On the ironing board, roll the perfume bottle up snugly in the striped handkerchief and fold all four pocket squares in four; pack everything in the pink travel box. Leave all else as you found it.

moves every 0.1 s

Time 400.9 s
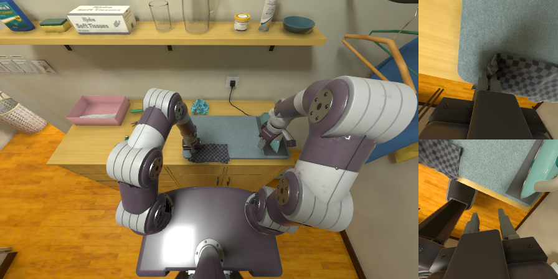C558 R563645334500600500582500557044e552539286 L475691347500600500600500507009e468570321 E500557

L505502499
L505502499
L504502499
hold
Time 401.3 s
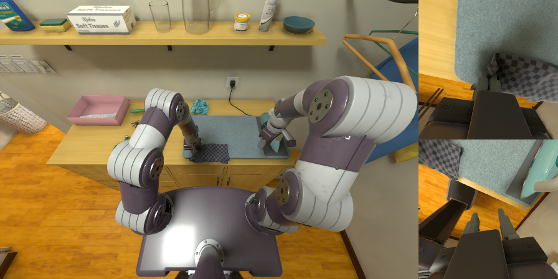C558 R563645334500600499582500557044e552539286 L477691347500600500600500507009e469570321 E500557

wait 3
L501502498
L501501498500501500500
L501500498
L501497498
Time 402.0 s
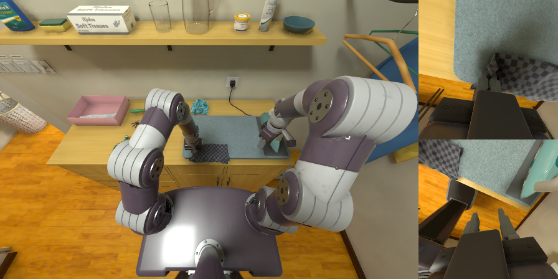C558 R563645334500600499582500557044e552539286 L477691347500600500600500506008e469570320 E500557

L502493498
L503487498500501500495
L504483498
L505481499
